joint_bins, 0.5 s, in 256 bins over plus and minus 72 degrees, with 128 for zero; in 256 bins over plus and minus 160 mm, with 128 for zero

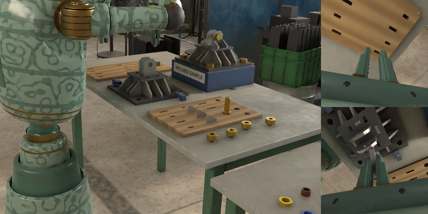R joints 97 13 -76 87 135 -130 -133, 488 -19 1045, 0 1 -100, 96 -27 0, 7. L joints 68 68 -52 114 131 -130 14, 430 362 984, 0 1 -100, -96 -27 0, 18. Torso joints 305. Base. Camera -393 -1426 1376, 51 79 -35, 84 -54 2

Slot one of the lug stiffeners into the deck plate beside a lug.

119 108 133 109 114 126 105 0 128 128 128 128 128 128 128 41 128 128 128 128
